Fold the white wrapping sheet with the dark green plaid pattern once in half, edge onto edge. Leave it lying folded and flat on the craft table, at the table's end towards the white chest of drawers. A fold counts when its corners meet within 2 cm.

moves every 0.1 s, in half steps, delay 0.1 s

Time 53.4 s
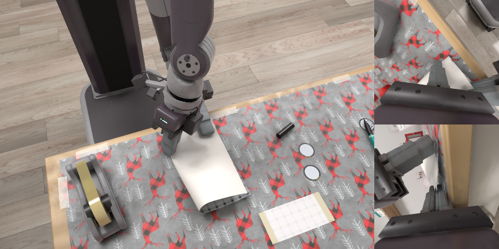C560 R512639325534515407495599515006e472565384 L491642317481594472554534577000e496526365

L530460458494500505500
L534472447493500503500
L530486448493500503500
L511514466
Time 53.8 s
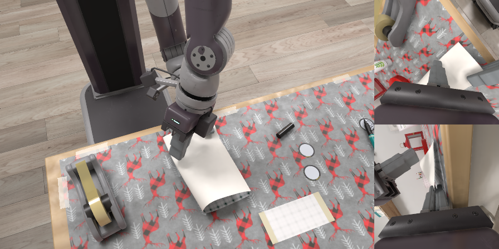C560 R512639325534515407495599515006e472565384 L496634309478592468553538576000e500522365

L495540484
L489548493
L490542498498500501500
L494526499
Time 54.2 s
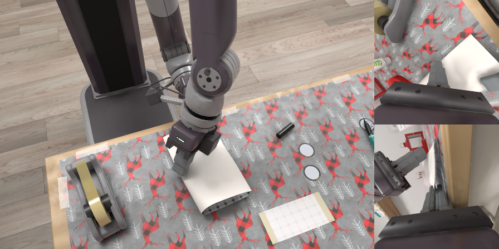C560 R512639325534516407495599515006e472565384 L497640304477592467553540575000e501530361

L497504500
L500482503
L504460499
L518454478497498503500
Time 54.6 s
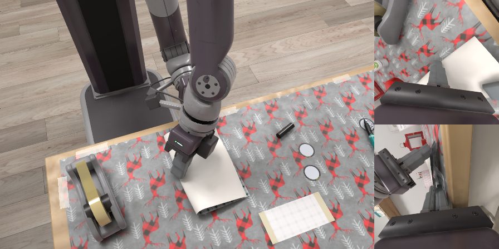C560 R512639325534515407495599515006e472565384 L496641304477591467552541575000e501529362

L529460456493496503500
L534472447491496505500
L530484448491496508500
L512514467
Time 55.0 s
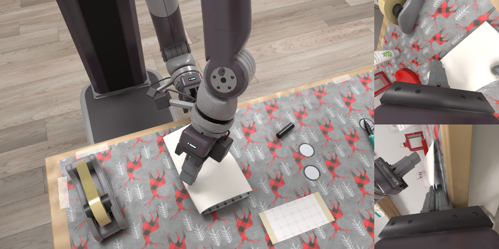C560 R512639325534515407495599515006e472565384 L502633296475589462550545574000e504529362

L493542485
L488550494
L490542498
L494524499
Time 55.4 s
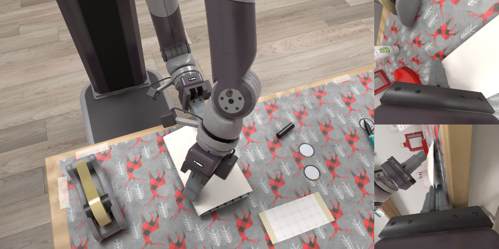C560 R512639325534516407495599515006e472565384 L502640291474588460548548574000e505538359

L497508500
hold
hold
R497510503504500502512
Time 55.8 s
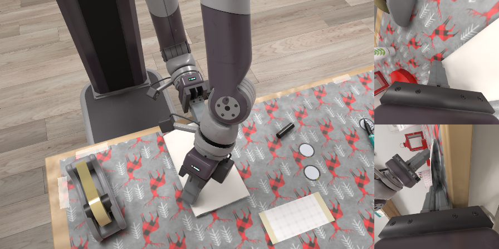C560 R512639325534515407495599515006e472565384 L502643291474588459548548573000e505540359

R497502503
R497492503
R495492507 L498504501500500500500
R493492516 L498504501
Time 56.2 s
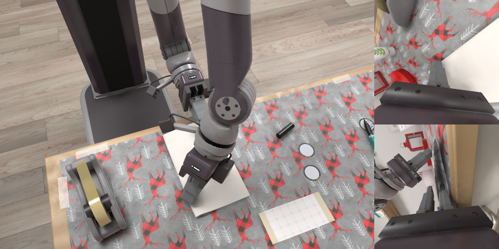C560 R512638326533517407494599516018e472563384 L502643291474587459548548573000e505540359

R490492529500490500500
R487494541500480500500
R489494547500474500500
R492494545500470500500
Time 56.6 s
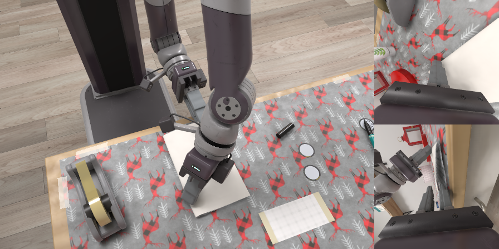C560 R510636333543517411492599515018e472560387 L502643291474587459548549573000e505540359

R496496529500478500500e484494503 Le500506500
R496498511
hold
hold
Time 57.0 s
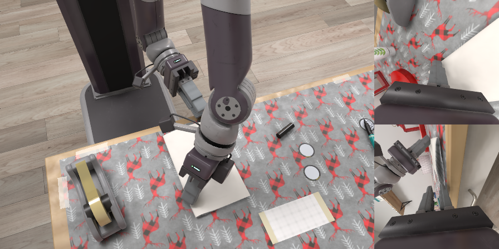C560 R509636338553517417490598514018e470558388 L502643291474587459548549573000e505540359

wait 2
R497492500 L498486501
R496484501 L500468503500500500519
R494478499 L506456511
R493474501499500498519 L515450521500500500538
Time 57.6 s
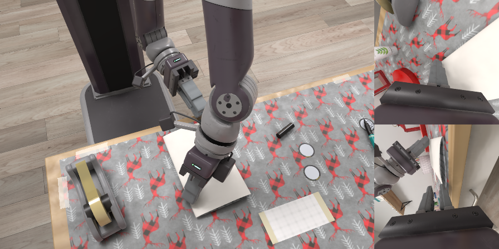C560 R509635337553518417490598514018e470557388 L502640291474587459548549573000e504537359

R489470499 L529446533
R487466493502500499522 L541446544502500499518
R483462488 L551446554
R479458486500500500518 L555446558500500500519
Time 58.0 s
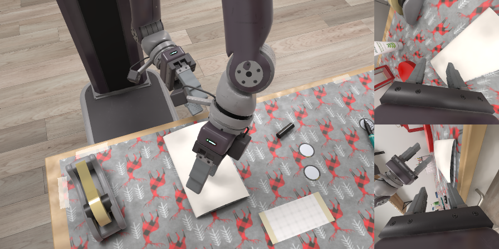C560 R507627336554518417491598515057e469548386 L510627299474587459548549573056e509523367

R477458488 L554450560
R478460489499500498519 L550456555502502499518
R483466488 L542462546
R485474491500502500500 L531472534
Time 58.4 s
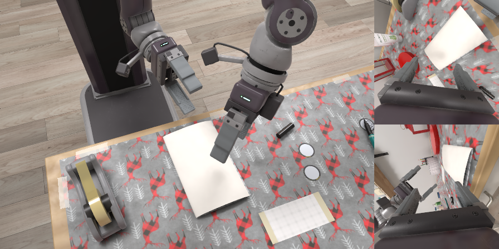C560 R503619334554517418491598515094e467541383 L521618309474587459548549573094e514515374

R491484495 L516484520
hold
hold
hold
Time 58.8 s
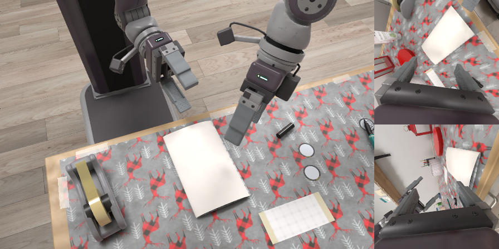C560 R501616332553518417491598515094e466537382 L525614314474587459548548573094e516511378

hold
hold
hold
hold
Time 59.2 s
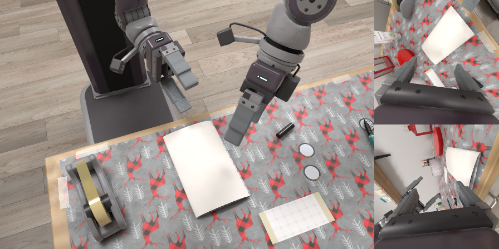C560 R501616333553518417491598515094e466538382 L525614314474588459548548573094e516511378

hold
hold
hold
hold
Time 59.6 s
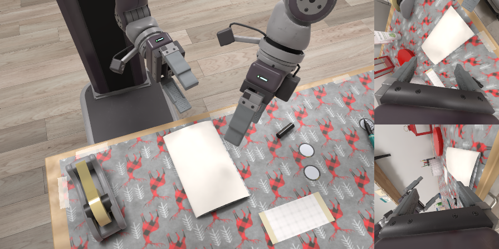C560 R501616332553518417491598515094e466538382 L525614314474588459548548573094e516511378

done
